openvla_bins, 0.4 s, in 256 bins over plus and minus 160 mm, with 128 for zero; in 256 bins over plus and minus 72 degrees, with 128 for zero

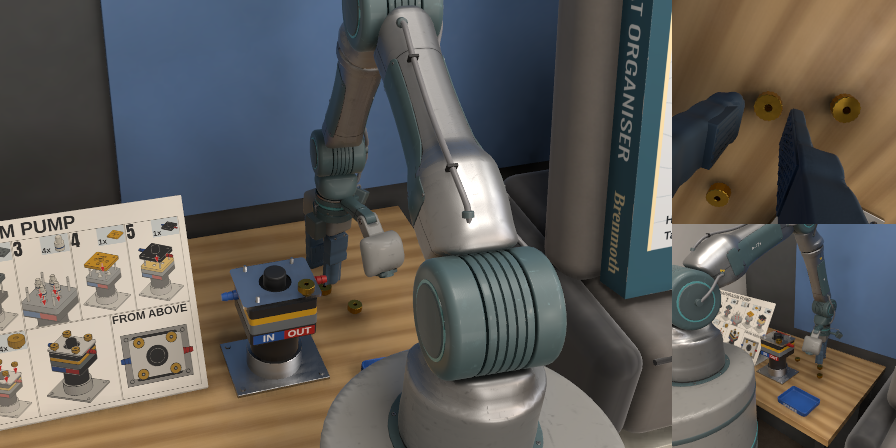R -11 87 1634, -5 81 59, 56 51 -65, 31. Base. Camera 1086, 5 -81 -59

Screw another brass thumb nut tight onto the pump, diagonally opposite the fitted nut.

128 143 140 129 128 128 88 128 128 128
